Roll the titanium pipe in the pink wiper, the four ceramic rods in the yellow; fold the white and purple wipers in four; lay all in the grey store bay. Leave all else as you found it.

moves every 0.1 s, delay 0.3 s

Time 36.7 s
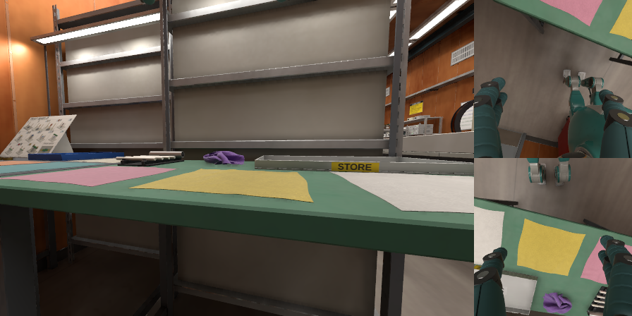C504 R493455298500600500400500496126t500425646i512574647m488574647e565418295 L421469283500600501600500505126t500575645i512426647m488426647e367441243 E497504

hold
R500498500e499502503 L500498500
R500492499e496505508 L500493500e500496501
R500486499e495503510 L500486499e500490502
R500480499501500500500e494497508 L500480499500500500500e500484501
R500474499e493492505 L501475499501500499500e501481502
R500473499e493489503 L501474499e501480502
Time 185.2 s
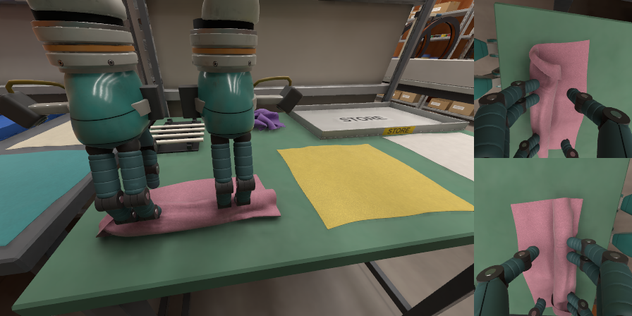C532 R499538295499600503521503402038t500472645i512527647m488527647e568451294 L471538289499600504479496598038t500528645i512473647m488473647e406457265 E491531

R499499505e499496499 L499499505501500500500
R499499505501500500500 L499499505502500500500
R498500505501500500500 L499500505
R499500505502500500500 L499500506501500501500
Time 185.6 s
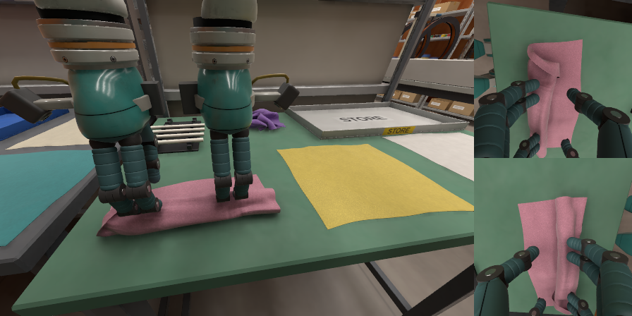C532 R498537297499600505521505402038t500472645i512527647m488527647e568450294 L471537291499600505479495598038t500528645i512473647m488473647e405457265 E491531

R499500506 L499500506501500501500
R499500506501500500500 L499500505
R499500505501500501500 L499500505501500500500
R499500505 L499500505
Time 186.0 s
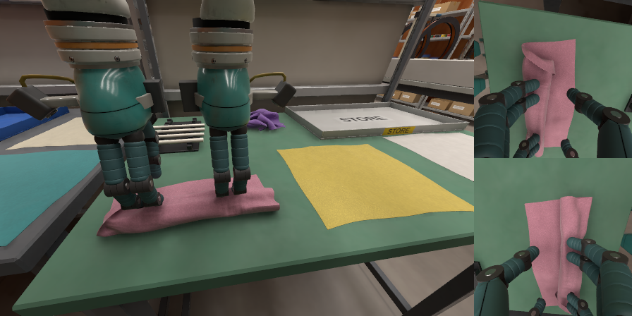C532 R498537300499600507521507402038t500472645i512527647m488527647e567450294 L470537294498600507479493597038t500528645i512473647m488473647e406457265 E491531

R499500505501500500500 L499501505502500500500
R499501505502500500500 L499501505
R499501505 L499501505
R499501503
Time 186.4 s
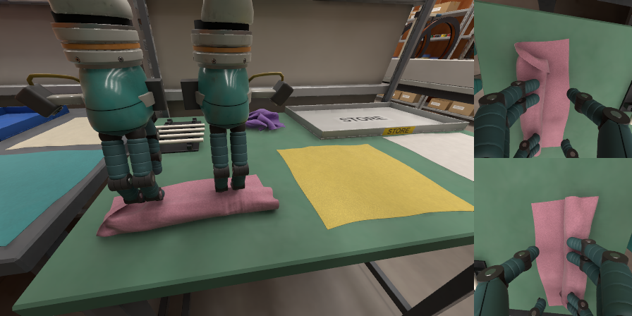C532 R497537302498600508521508402038t500472645i512527647m488527647e567450294 L470537296498600508479491597038t500528645i512473647m488473647e406457265 E491531

hold
L500500500
hold
hold
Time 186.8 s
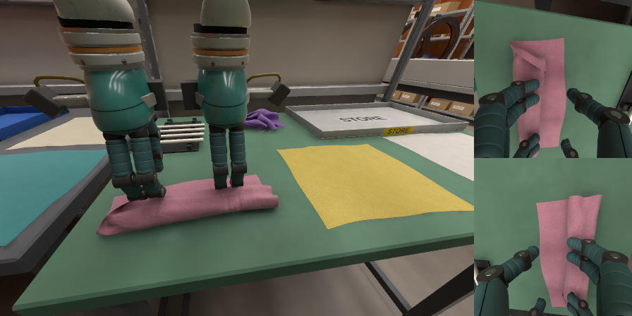C532 R497538304498600509521510403038t500472645i512527647m488527647e567450294 L469537298498600509479490597038t500528645i512473647m488473647e406457265 E491531

hold
hold
hold
R500496498t500494500i500506500m500506500 L500496497t500506500i500494500m500494500
